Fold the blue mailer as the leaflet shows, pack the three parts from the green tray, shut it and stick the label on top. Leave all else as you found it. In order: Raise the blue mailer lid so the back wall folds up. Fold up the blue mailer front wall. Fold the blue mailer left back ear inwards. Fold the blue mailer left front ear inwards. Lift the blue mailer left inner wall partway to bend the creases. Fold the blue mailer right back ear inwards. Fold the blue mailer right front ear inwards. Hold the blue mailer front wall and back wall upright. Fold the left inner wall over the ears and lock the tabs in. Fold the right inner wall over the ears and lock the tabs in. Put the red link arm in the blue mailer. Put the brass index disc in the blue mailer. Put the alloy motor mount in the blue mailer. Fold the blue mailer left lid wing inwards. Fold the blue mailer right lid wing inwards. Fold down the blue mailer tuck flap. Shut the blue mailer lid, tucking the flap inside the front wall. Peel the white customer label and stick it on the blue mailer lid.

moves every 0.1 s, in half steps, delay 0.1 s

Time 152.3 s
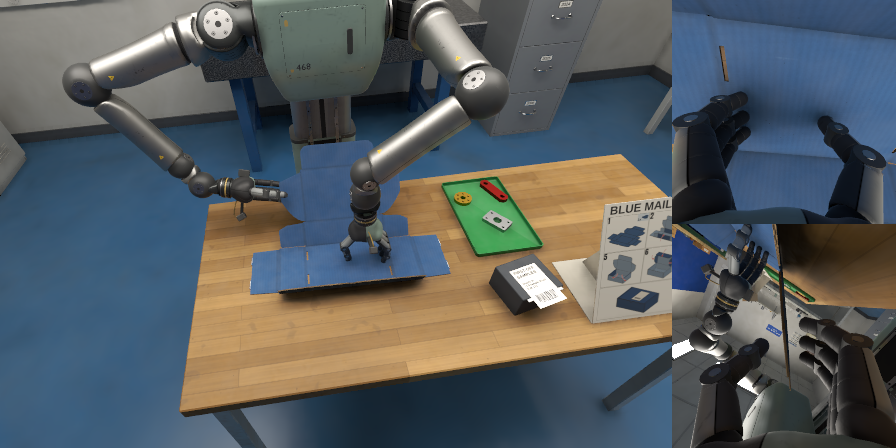C546 R452683459599517497492559581034t500473645i523526646m500525647r477525647e348598468 L513712424501600500401501488080t500549644i523452646m500452646r477452646e570592425

R441500473481494526500
R463500468474490535500
R484502466471488541500
R492500467471484543500
R494500467471480545500e493476523
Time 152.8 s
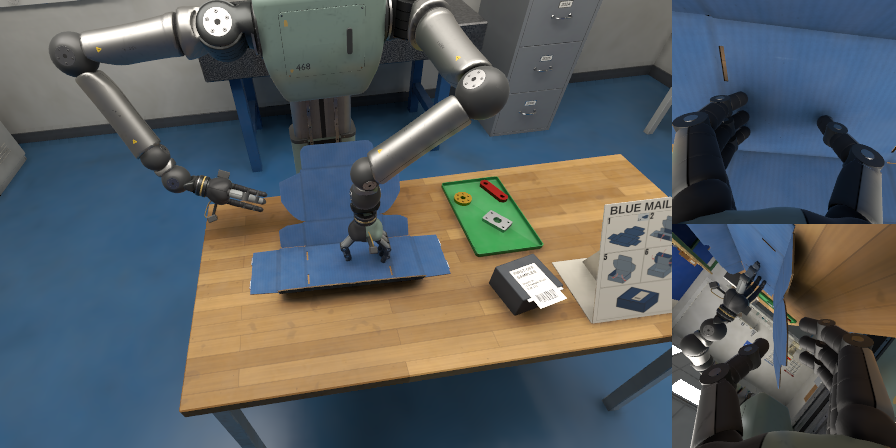C546 R438684452591541498471568568034t500473645i523526646m500525647r477525647e345583477 L513712424500600500401500488079t500549645i523452646m500452646r477451647e570592425

R494502465473478545500e496488514 Lr500499500
R494502465475476543500e500498500
R496500467477474544500
R497502470481474542500
R497502473486478535500
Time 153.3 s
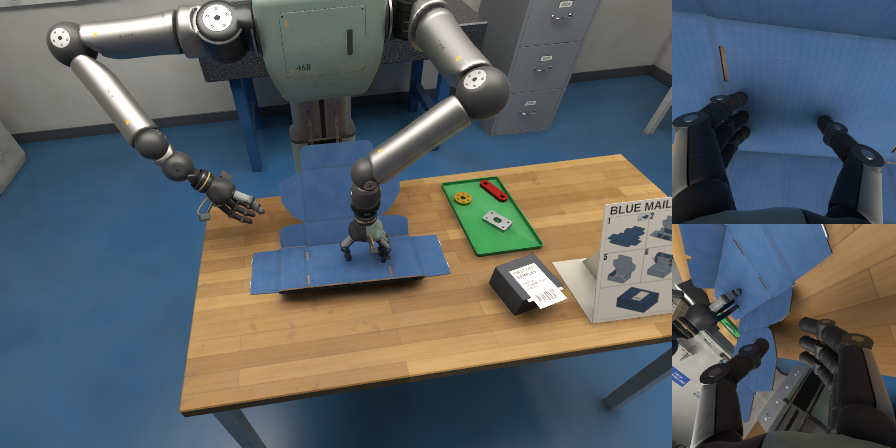C546 R435685443566575501431561539034t500473645i523526646m500525647r477525647e345580479 L513712424500600500401500488080t500549645i523452646m500452646r477451646e570592425

R498502482491482525500
R499500492496490514500 Lr500500501
R500500498
hold
hold
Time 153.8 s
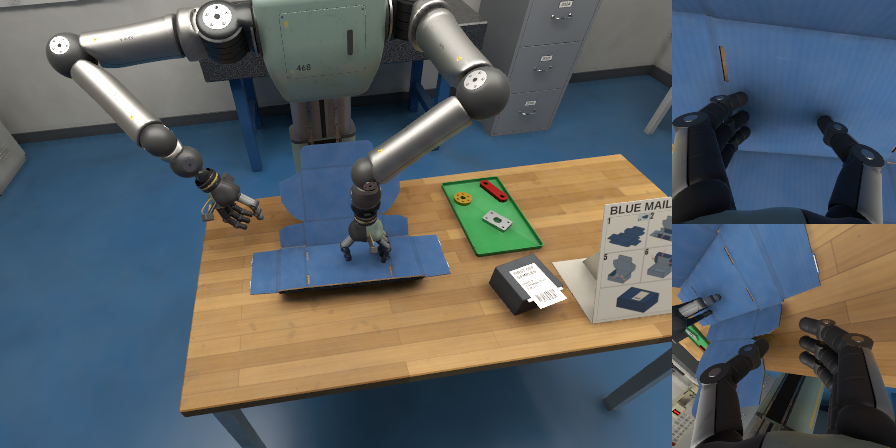C546 R434686439550587503416548525034t500473645i523526646m500525647r477525647e346584473 L513712424500600500401500488080t500549645i523452646m500452646r477452646e570592425

hold
hold
R504500498 Lt500510500
R504500496
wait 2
R502502502498500500500t500499500r500501500 Lr500500501
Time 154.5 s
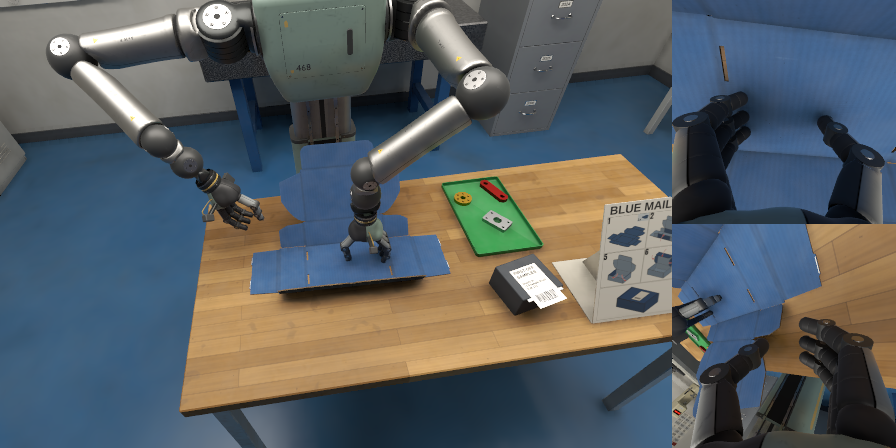C546 R434686438550587503416548525034t500473645i523526646m500525647r477525647e346584472 L513712424500600500401500488080t500549645i523452646m500452646r477452647e570592425

R503512510496494504500t500496500i500504500m500504500r500504500
R502522518495488509500t500495500i500505500m500505500r500505500
R503534527492484515500
R504546533488480519500t500497500
R506550537488476519500
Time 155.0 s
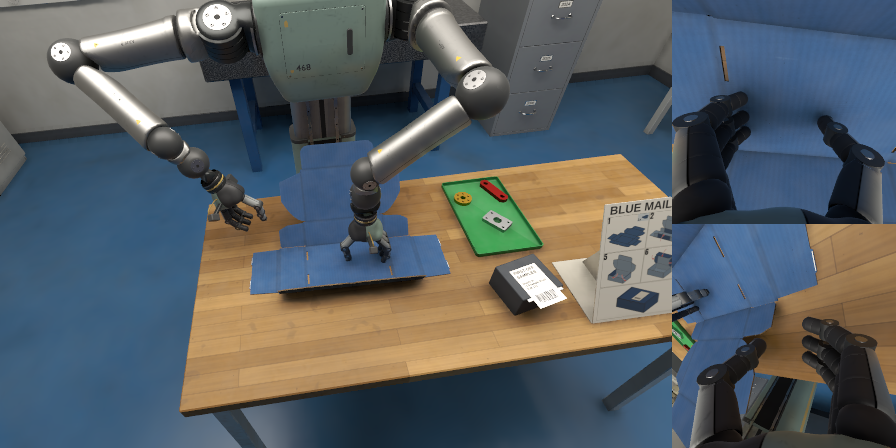C546 R435691442544590503411543516042t500469645i523530646m500529647r477529647e347587469 L513712424500600500401500488080t500549645i523452646m500452646r477452647e570592425

R508548537490476519500
R514546534492478519500
R525544529492482517500
R540534519493488509500e536552450
R550522504494496503500e536544450
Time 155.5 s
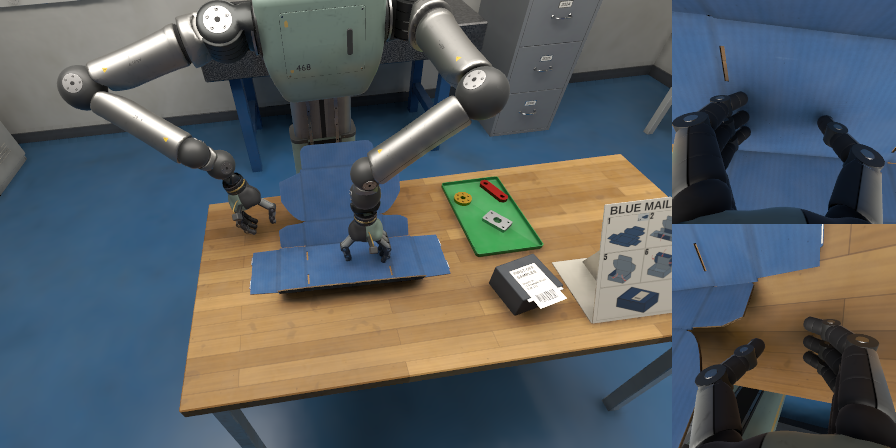C546 R437703450529596502404529495044t500468645i523531646m500530647r477530647e352599459 L513712424500600500401501488080t500549645i523452646m500452646r477452647e570592425

R537510472 Lt500509500
R518502448
R511496435504500500500
R514496433510498501500 Lr500501500
R518498432514498502500
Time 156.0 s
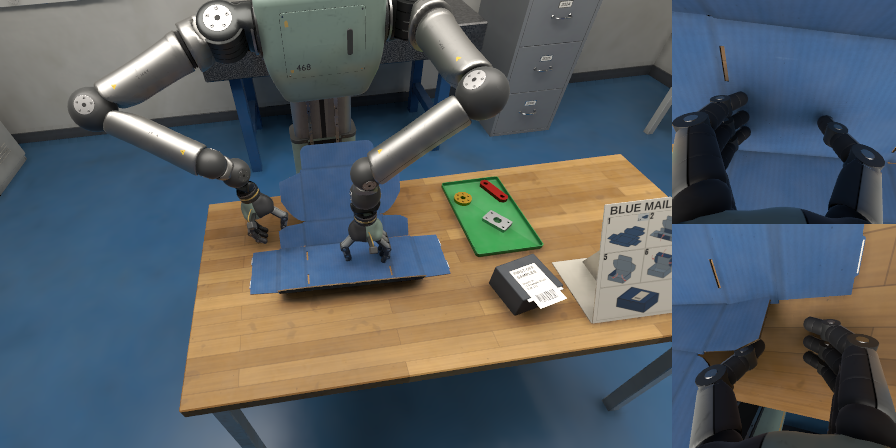C546 R445707445526596500404526491044t500468645i523531646m500530647r477530647e359605448 L513712424501600500401501488080t500549645i523452646m500452646r477452647e570592425

R523498436518498502500
R535496444522498504500
R548496453520498504500
R558498470514498502500
R562498489508500501500
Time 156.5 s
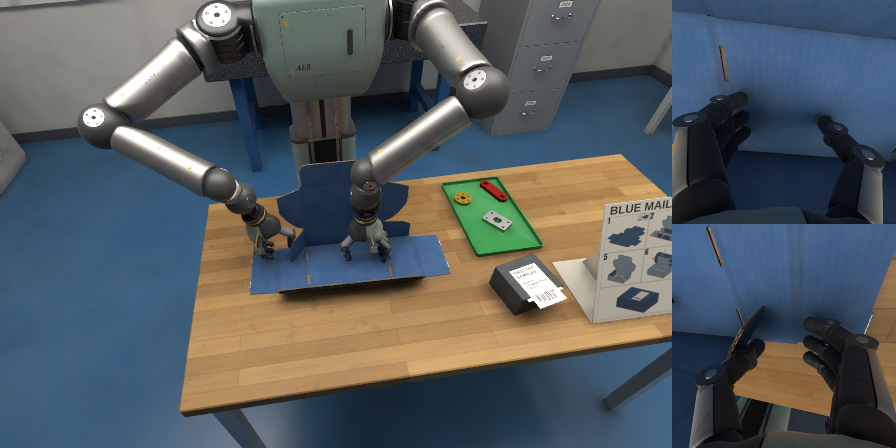C546 R453707427524596517404526492044t500468645i523531646m500530647r477530647e371608433 L513712424500600500401500488080t500549645i523452646m500452646r477452646e570592425

R561500509t500499500
R560500523 Lr500501501
R546502533 Lm500500501
R536502538t500498501e526510487
R524500539 Lt500508500
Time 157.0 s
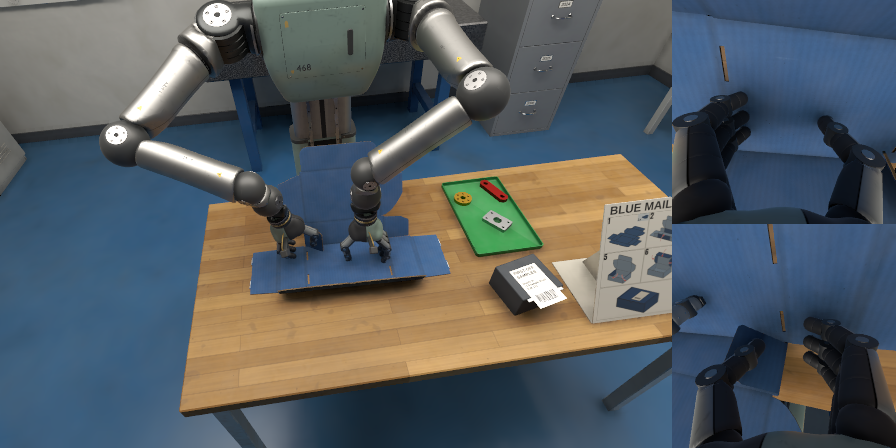C546 R469707430524595520404526493044t500469645i523531646m500530647r477530647e383613424 L513712424500600500401500488080t500549645i523452646m500452646r477452646e570592425

R516500532
R508500501502498500500
R498500462
R494500429500500500500
R487498416494502499500
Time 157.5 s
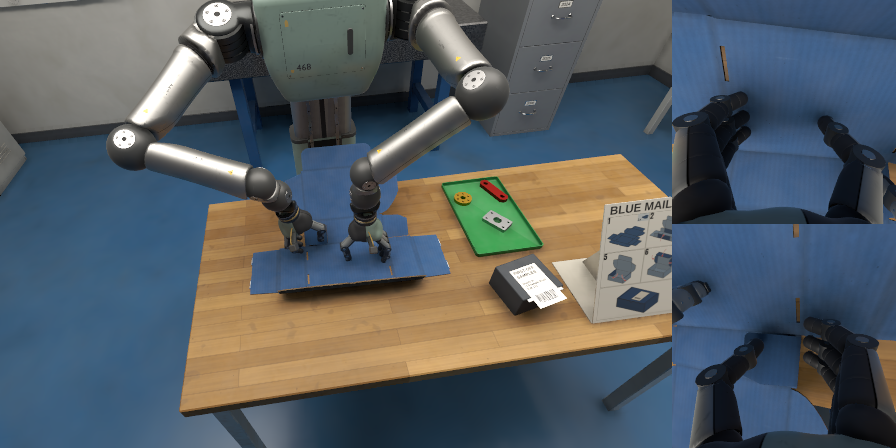C546 R473707433524595520404526493046t500467645i523531646m500530647r477530647e387614422 L513712424501600500401501488080t500549645i523452646m500452647r477452647e570592425

R468490424484502498500
R445482439478502498500t500501499
R427478455478504498500 Lt500507501
R418478462482504498500
R418482460490502499500
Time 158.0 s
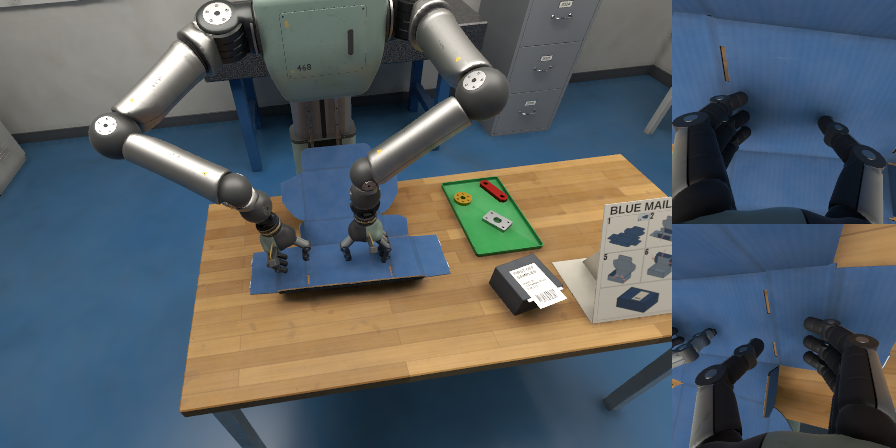C546 R461703413525597507404526491045t500467645i523531646m500530647r477530647e377607427 L513712424501600500401501488080t500550644i523452646m500452647r477452647e569592425

R419486452496500500500 Lm500501499
R428492445
R441496437
R468502424
R496510411 Lm500499500
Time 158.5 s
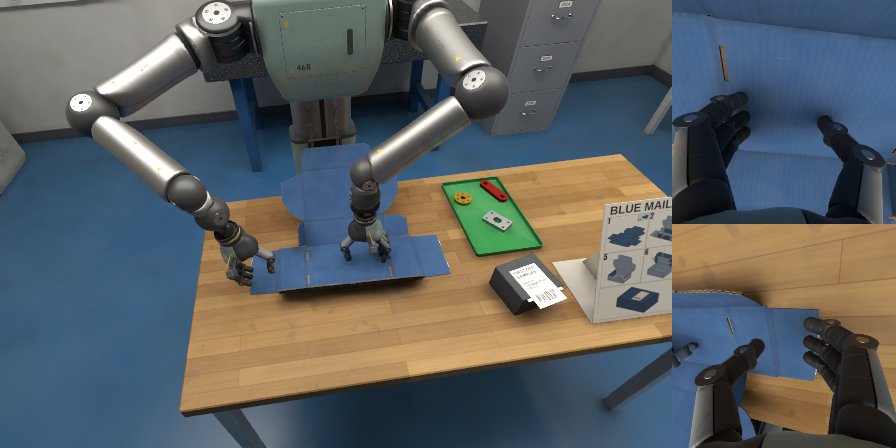C546 R440700400526596502404526491045t500468645i523531646m500530647r477530647e366600435 L513712424501600500401501488078t500549645i523452646m500453646r477451647e570592425

R517514407
R528516417e560506447 Lr500502500
R550520447e562512453
R568522484 Lt500508501
R547516526
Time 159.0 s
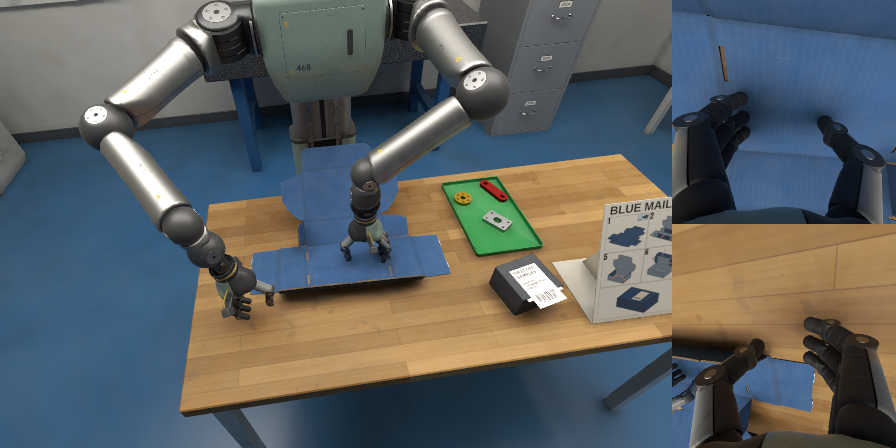C546 R443704379526596503404526491045t500468645i523531646m500530647r477530647e380603423 L513712424500600501401500488079t500549645i523452646m500452646r477451646e570592425

R512506556
R494502570 Lr500502501
R496500570 Lm500500501
R504502567
R515502564
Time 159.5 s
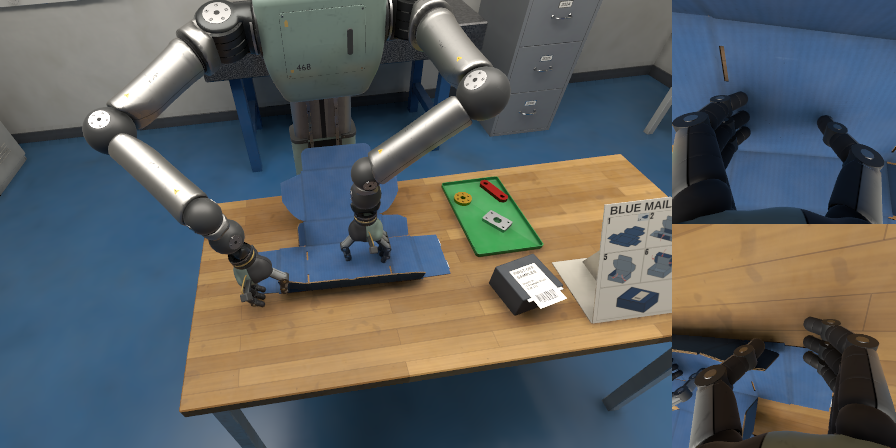C546 R451706391526597502404526491045t500468645i523531646m500530647r477530647e377605426 L513712424500600500401500488079t500549645i523452646m500452646r477451646e570592425

R527502559t500500501
R541500549
R555500532
R562500517t500499500
R564500499 Lt500509500r500503501
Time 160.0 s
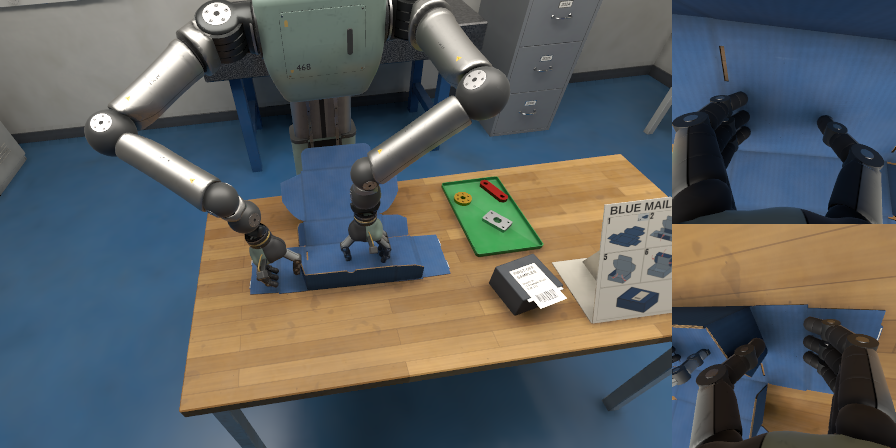C546 R460707405526597502404526491044t500468645i523531646m500530647r477530647e377608427 L513712424500600500401500488079t500549645i523452646m500452647r477452647e570592425

R564500485
R551500474
R536498468
R524498465t500498500 Lt500508500m500499499
R518498466 Lr500502500
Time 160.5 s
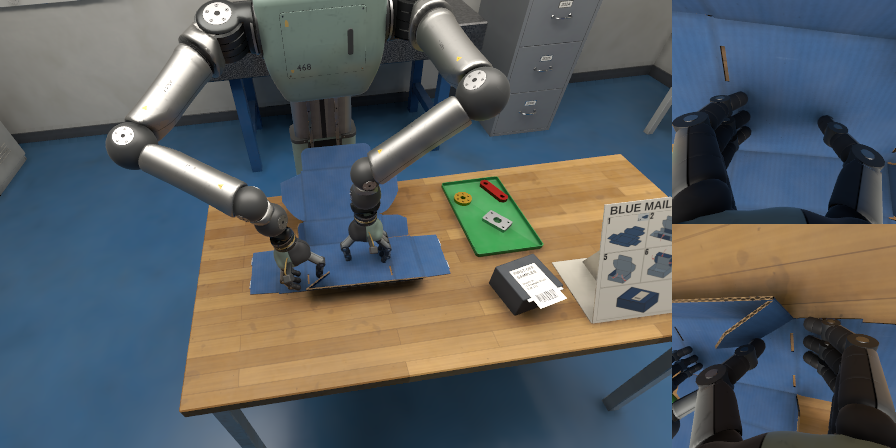C546 R474707401526597503404526491044t500469645i523531646m500530647r477530647e390611419 L514712424501600500401501488079t500550645i523452646m500453647r477452647e570592425

R511500477
R503500492
hold
hold
Lm500500501
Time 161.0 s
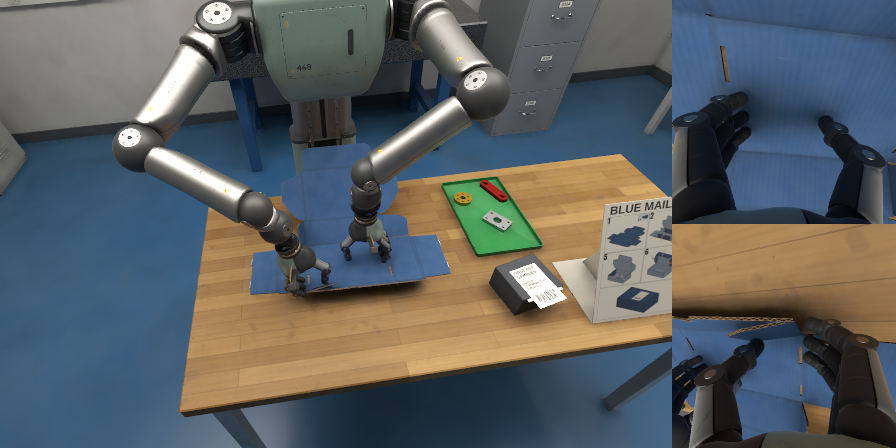C546 R477707396526597502404526491045t500467645i523531646m500530647r477530647e393611417 L514712424500600500401500488080t500550645i523452646m500452646r477452646e570592425

Lt500507501
R498502500 Lr500501501
hold
Lm500501500
R498500500t500501500 Lt500507500
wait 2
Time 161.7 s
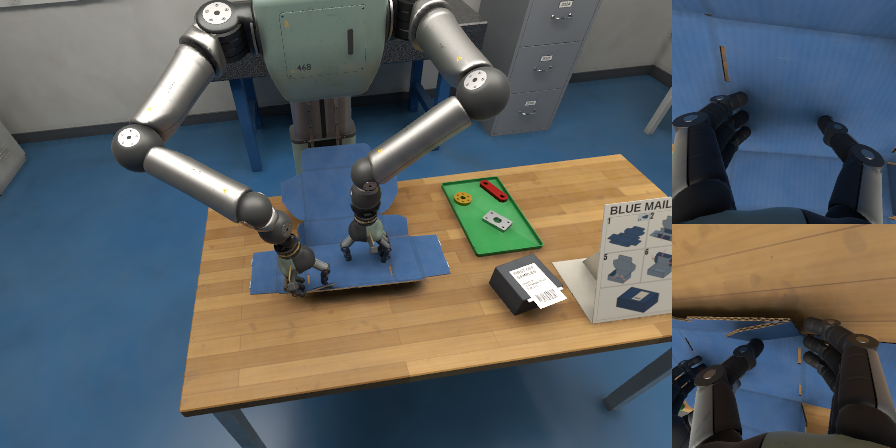C546 R476707396526597502404526491046t500467645i523531646m500530647r477530647e393611418 L513712424500600500401500488080t500549645i523452646m500451647r477452647e570592425

R494500521t500503500i500497500m500496500r500497500
R489500545t500507500i500493500m500492500r500493500
R482502566t500510500i500490500m500489500r500490500e470500517 Lm500501500
R475500576t500511500i500490500m500494500r500493500
R458494570t500505500i500495500m500494500r500495500 Lm500502500
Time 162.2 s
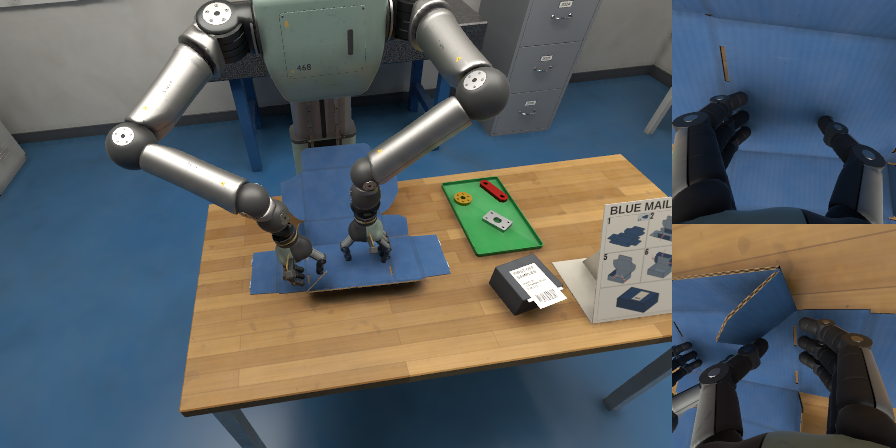C546 R473707407526597502404526491031t500474645i523523646m500522647r477523647e389612420 L513712424501600500401501488080t500549645i523452646m500452646r477452646e570592425

R442486550t500505500i500496500r500496500
R427480524t500506498i500497499m500495499r500496499
R417478501500500498500t500501500i500499500m500499500r500499500 Lt500506501m500501500
R413480490t500503499i500499500m500498499r500499500
R413482490500500496500t500508498i500496499m500496499r500496499
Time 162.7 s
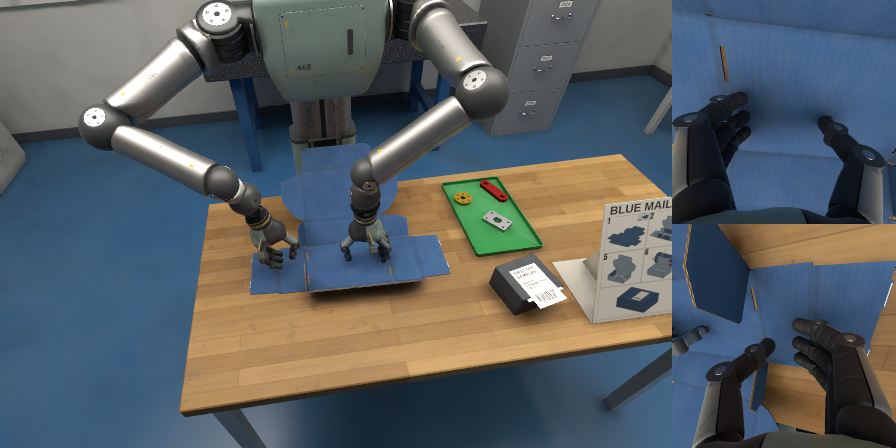C546 R455702415527596502404527491019t500481644i523518646m500517647r477518646e372606431 L513712424501600500401501488079t500549645i523452646m500453646r477452647e570592425

R413484490501500494500t500501500i500500501m500499500r500499500 Lm500499500
R417486490t500498501m500502500
R430490492502500496500i500502501
R450492494 Lt500507501
R474496497
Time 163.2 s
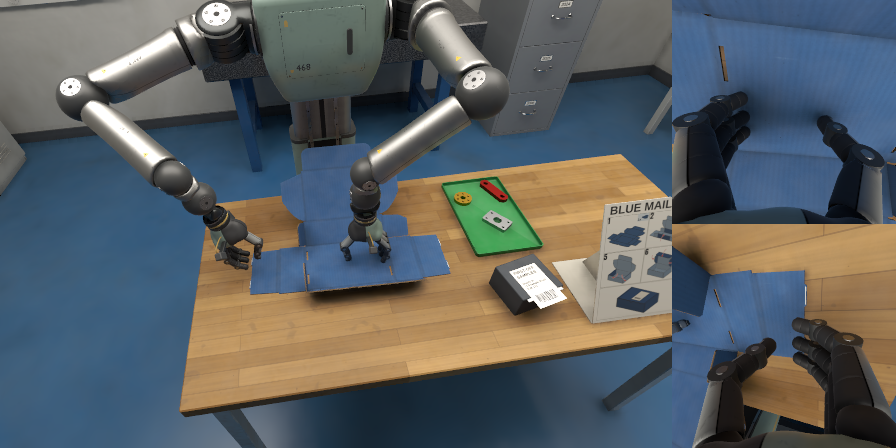C546 R433698413531595503405531491019t500481644i523518647m500518646r477517646e357597447 L513712424500600500401500488079t500549645i523452646m500452646r477451647e570592425

R492498499
Lt500508501r500503501
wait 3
Lt500508500
R504498498
hold
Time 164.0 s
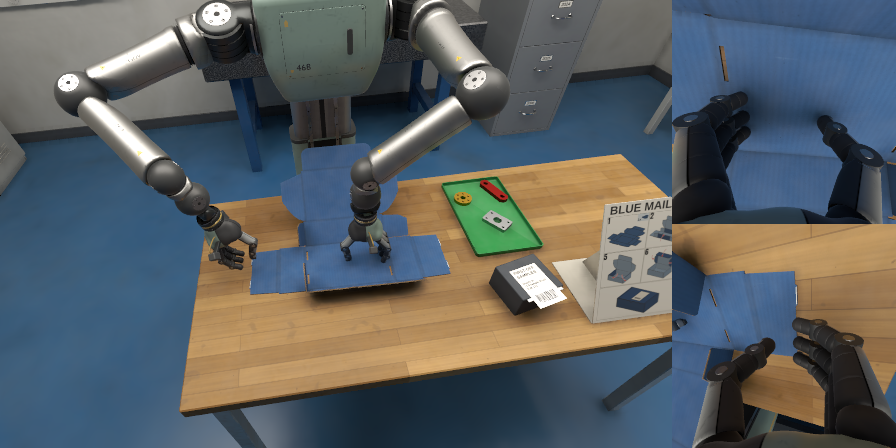C546 R431698413531595503405531491020t500481645i523518647m500518646r477517646e356596449 L513712424500600500401500488079t500549645i523452646m500452646r477452647e570592425

R502500500
hold
Lr500503500
R500506500
R500518500
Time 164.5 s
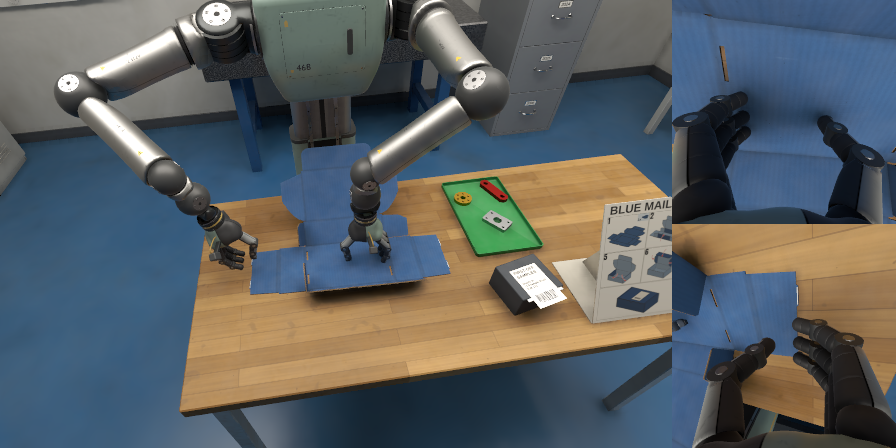C546 R431698413531595503405531491020t500481645i523518647m500518646r477517646e356596449 L513712424500600500401501488079t500549645i523452646m500452646r477452647e570592425

R500532500
R500544500
R500544500
R500538502
R500530500498500500500 Lr500503501
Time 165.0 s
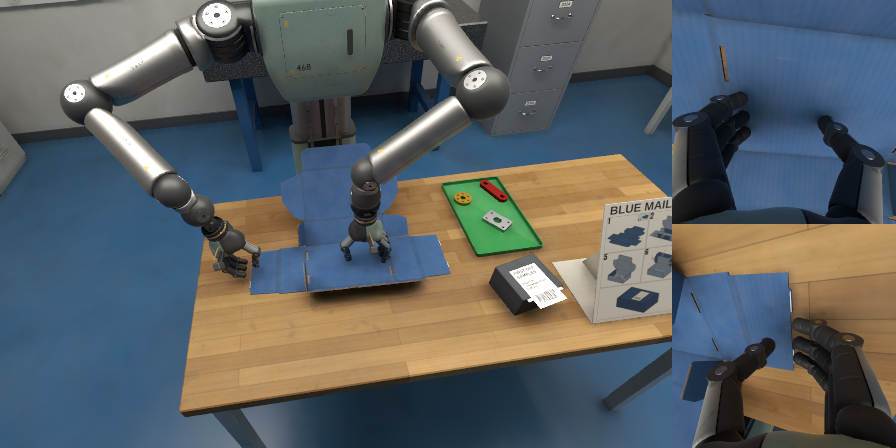C546 R431708413531595503405531491020t500481645i523518647m500518646r477517646e358600447 L513712424500600500401500488079t500549645i523452646m500452646r477452646e570592425

R500526500e507506491
R506518501
R518508502
R528508503m500501501r500502501
R530506503m500501502r500503502
